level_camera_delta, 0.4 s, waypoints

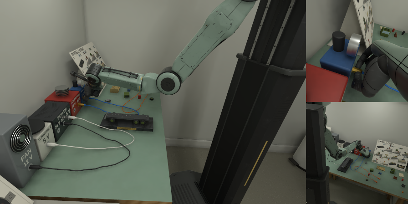R -338 472 886, -37 93 2, 5 0 100, 1, tips 20 41 128, 25 68 131, 8 54 76, -13 51 68. Base. Camera 1263, 4 46 89, 100 -9 0

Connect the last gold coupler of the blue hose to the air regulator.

R503499499500499500499t505519490i503480488m500500500r500499501 B500500500
